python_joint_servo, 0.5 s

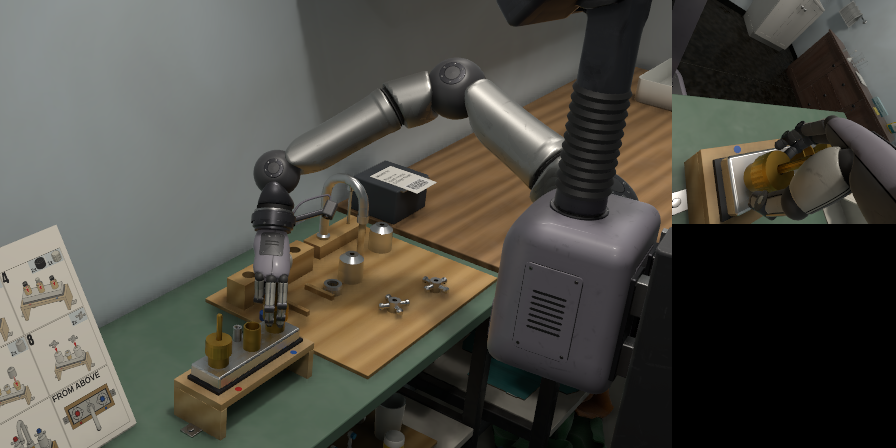R joints 114 23 45 85 -17 -57 -97, 465 -6 123, 0 0 -100, -48 88 0, 48, tips 13 9 105, 20 69 105, 5 69 106, -8 34 55. Torso joints 771. Base. Camera -210 1127 928, 41 -79 -45, -87 -49 7
arm.servo_j([1.995, 0.401, 0.778, 1.485, -0.302, -0.994, -1.696])
arm.gripper.move(0.048)
arm.move_thumb(0.013, 0.009, 0.105)
arm.move_index(0.020, 0.069, 0.105)
arm.move_middle(0.005, 0.069, 0.106)
arm.move_ring(-0.008, 0.034, 0.055)
torso.move(0.771)
base.move(0.000, 0.000, 0.000)

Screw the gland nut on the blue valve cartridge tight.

arm.servo_j([2.047, 0.155, 0.554, 1.308, -0.036, -1.228, -2.139])
arm.gripper.move(0.037)
arm.move_thumb(0.013, 0.014, 0.105)
arm.move_index(0.020, 0.064, 0.105)
arm.move_middle(0.006, 0.063, 0.106)
